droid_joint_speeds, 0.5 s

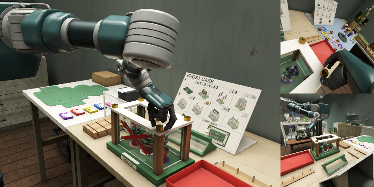R joints 92 71 -116 133 -135 97 -47, 398 -307 218, 1 0 -100, 43 -90 0, 31, tips 15 23 124, 24 69 125, 6 69 125, -10 40 62, -22 40 55. Torso joints 863. Base. Camera -129 -849 565, 60 74 -30, 78 -63 1

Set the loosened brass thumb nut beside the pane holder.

[0.01, -0.38, 0.12, -0.72, 1.32, 0.30, 1.67, 0.68, 0.000, 0.000, 0.000, 0.000, 0.000, 0.000, 0.000, 0.000, 0.000, 0.000, 0.000, 0.003, 0.001, -0.004, 0.006, 0.001, 0.000, 0.000, 0.000]
